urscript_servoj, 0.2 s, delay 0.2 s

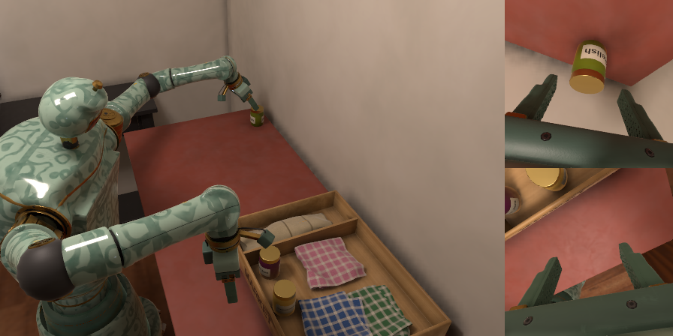R joints 152 43 -129 95 -92 99 1, 548 -283 184, 7 -1 -100, 14 -99 2, 74. L joints 88 84 -62 81 96 -88 58, 540 661 109, 43 30 -85, -58 81 0, 78. Torso joints 200. Base. Camera 622 -842 906, -4 80 -60, 100 4 -1
servoj([2.6473, 0.7559, -2.2530, 1.6535, -1.6019, 1.7252, 0.0101]) # right
rq_move(83) # right
servoj([1.5439, 1.4686, -1.0906, 1.4133, 1.6709, -1.5312, 1.0173]) # left
rq_move(75) # left
set_torso([0.200])
set_base([0.000, 0.000, 0.0000])

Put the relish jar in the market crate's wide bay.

servoj([1.5010, 1.4103, -1.1043, 1.3080, 1.6247, -1.4325, 0.9462]) # left
set_base([0.000, 0.000, -0.0002])
